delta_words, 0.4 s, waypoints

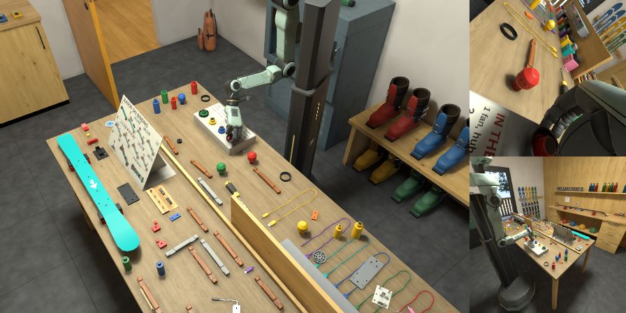R -15 1393 1534, -24 96 -13, 26 -7 -96, 51, tips 20 19 148, 31 90 150, 8 90 149, -13 52 67. Base. Camera 2298, 0 71 71, 100 0 0

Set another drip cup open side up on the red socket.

R down 7 tipaway 0 close 15t500508499i499497499m500498500r500500500 B500500500
